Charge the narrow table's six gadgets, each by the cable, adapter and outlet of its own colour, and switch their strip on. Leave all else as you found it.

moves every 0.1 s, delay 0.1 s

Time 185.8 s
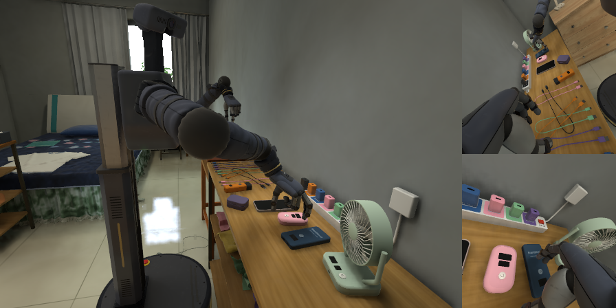C516 R549591413501600500588499452081t515499624i524595625m506595625r490540566l479539559e489520356 L501541563500600500452500588028t515483624i515424625m507457574r490460566l479461560e437543610

R508500491500519500500
R508500491499519500500
R508500491499519500500
R508500492500519500500
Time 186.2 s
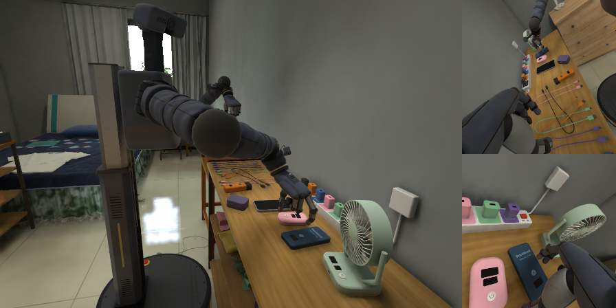C516 R552591409500600499573499432081t515499624i524595625m506595625r490540566l479539559e493520359 L501541563500600500452500588028t515483624i515424625m507457574r490460566l479461560e437543610

R508500491500519500500
R508500491500520500500
R508500491500520499500
R508501492500518500500
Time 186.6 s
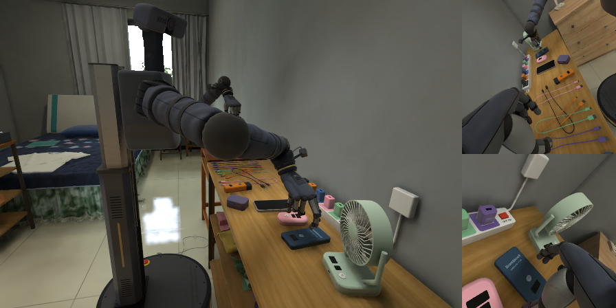C516 R556591405500600499550499414081t515499624i524595625m506595625r490540566l479539559e498522363 L501541563500600500452500588028t515483624i515424625m507457574r490460566l479461560e437543610

R507503493500516500500
R506507494500512500500
R505511495499507500500
R503508497
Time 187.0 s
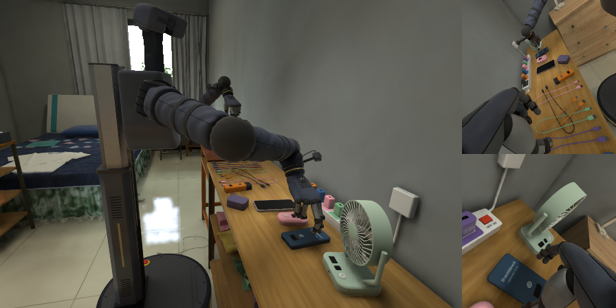C516 R559594402500600499530499405081t515499624i524595625m506595625r490540566l479539559e502525367 L501541563500600500452500588028t515483624i515424625m507457574r490460566l479461560e437543610

hold
R500500500
hold
R500502500
